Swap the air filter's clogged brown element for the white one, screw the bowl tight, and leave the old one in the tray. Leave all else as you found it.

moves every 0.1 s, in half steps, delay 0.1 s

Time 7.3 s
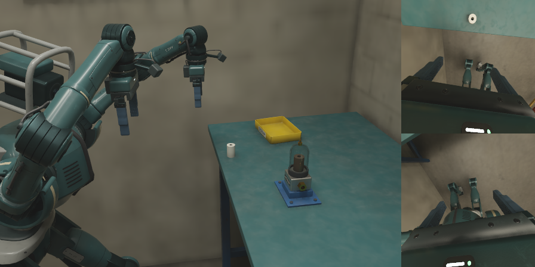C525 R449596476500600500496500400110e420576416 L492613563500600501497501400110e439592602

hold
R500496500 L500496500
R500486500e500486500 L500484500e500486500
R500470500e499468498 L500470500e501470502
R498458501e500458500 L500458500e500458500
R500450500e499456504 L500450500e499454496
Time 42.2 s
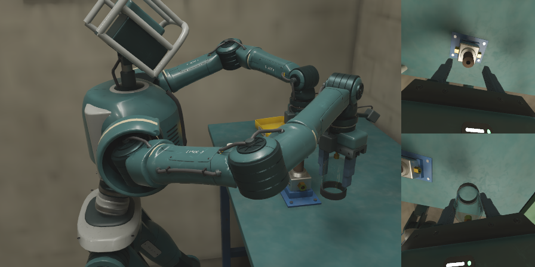C525 R570622441500600500554500416055e518580388 L564633499500600500510500400070e521574560

L500500500
hold
L500504500500500500476
L501518503
L500534504
L500542504
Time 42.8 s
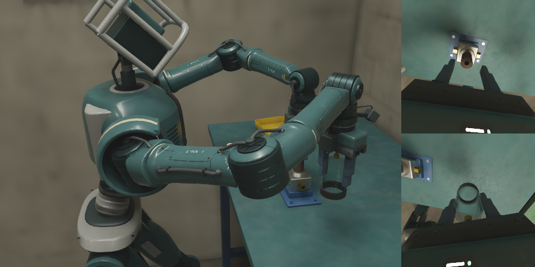C525 R570622441500600500554499416055e518580388 L564635499500600500510500400055e521575560

L501540503
L499534502
L500524500
L500514500
hold
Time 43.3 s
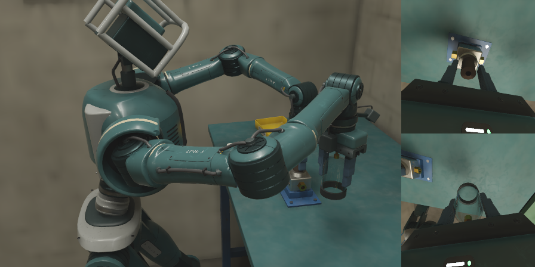C525 R570622441500600500555499416055e518580388 L564644500500600500510500400046e522579561

hold
hold
L500500500500500500460
L500500500500500500460
L500500500500500500460
L500500500500500500467
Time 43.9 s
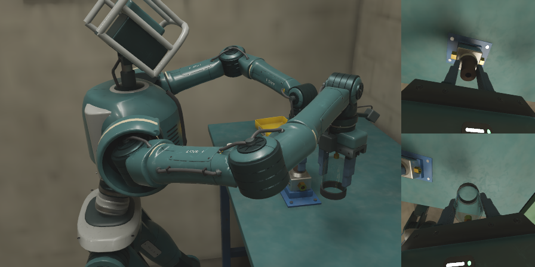C525 R570622441500600500555499416055e518580388 L564645500500600500510500400034e523580561

hold
hold
L500480500
L500444500
L500432520
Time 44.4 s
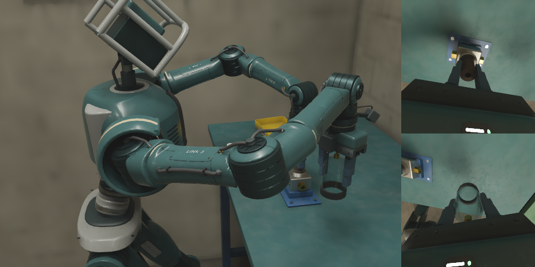C525 R570622441500600500555499416055e518580388 L564642500500600500510500400029e522579561

L503452554500498500500e482470540
L505482583500496500500
L507504599500496500500
L507518605500496500500
L505522603502496501500
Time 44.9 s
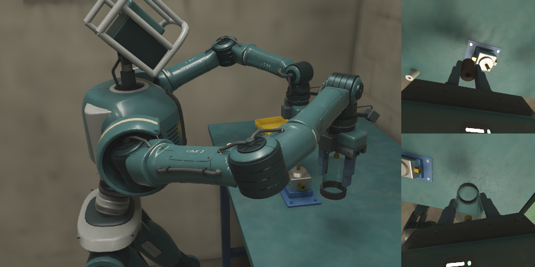C525 R570622441500600500555500416055e518580388 L565634518501600500512499401029e518574573

L505522603502494501500
L505522605500494500500
L507520605500494500500e466510559
L507520605e467508551
L505520603502496501500
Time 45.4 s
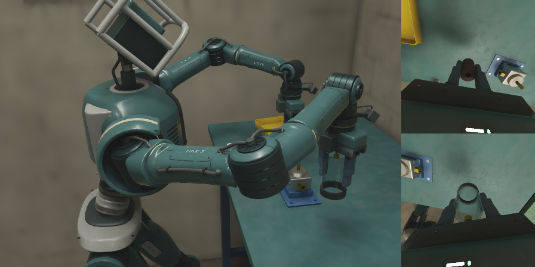C525 R570622441500600500555500416055e518580388 L567640547500600499517499402029e510578592

L505522605502494501500
L507522605500494500500
L507520604500494500500
L507522605503494499500
L505520605503496499500
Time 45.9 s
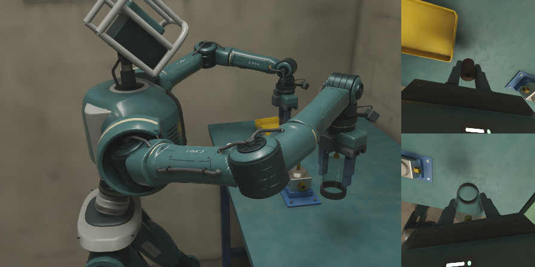C525 R570622441500600500555499416055e518580388 L568646575500600499522499402029e501583604

L504520600500496500500e480510520
L504518587500494500500
L504514571
L503512554503496499500
L503506534
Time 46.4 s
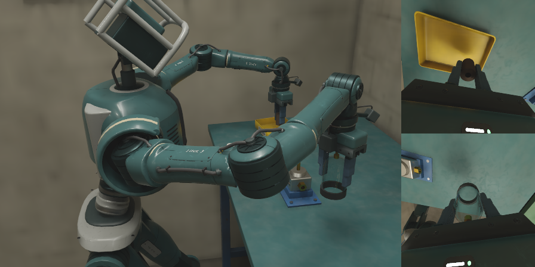C525 R570622441500600500555499416055e518580388 L569651599500600500526500403029e496587609

L503502514500498500500
L501500503
hold
hold
L500522500
L500546500
